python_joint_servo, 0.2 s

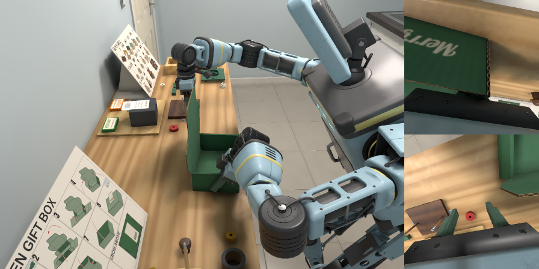R joints 124 40 -82 77 95 -105 42, 580 -286 133, -6 1 -100, 8 100 0, 64. L joints 112 27 -91 120 50 -88 88, 501 59 24, 54 -6 -84, 10 100 0, 10. Torso joints 388. Base. Camera 521 814 729, 2 -83 -56, -100 1 -4
right.servo_j([2.170, 0.707, -1.432, 1.345, 1.653, -1.837, 0.742])
right.gripper.move(0.064)
left.servo_j([1.949, 0.478, -1.581, 2.093, 0.880, -1.535, 1.531])
left.gripper.move(0.010)
torso.move(0.388)
base.move(0.000, 0.000, 0.000)

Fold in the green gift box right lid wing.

right.servo_j([2.171, 0.696, -1.431, 1.347, 1.651, -1.838, 0.754])
left.servo_j([1.918, 0.470, -1.633, 2.107, 0.765, -1.530, 1.585])
left.gripper.move(0.008)
torso.move(0.387)
